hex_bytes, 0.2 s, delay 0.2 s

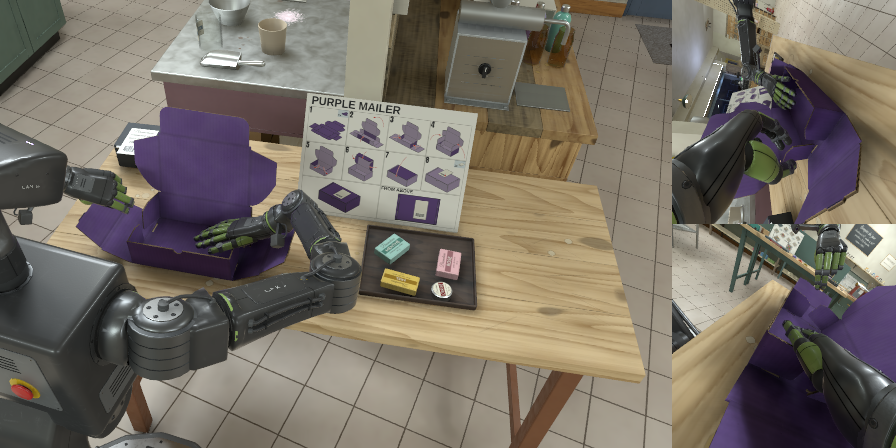R -186 1047 933, -23 97 -11, -96 -20 20, 29, tips 57 104 74, 27 141 100, 4 153 102, -18 145 97, -40 123 85. L -458 938 995, 24 83 50, -96 12 25, 21, tips 15 -28 125, 24 -65 125, 7 -65 125, -10 -40 65, -21 -40 57. Base. Camera 1051, 3 70 71, 100 -5 0

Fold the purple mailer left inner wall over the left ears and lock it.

800800800800800800B557EF8017FA8008008008008008008008008008008008008029C8777946A0576AC67800800800800800800800800800800800800800800800800800800
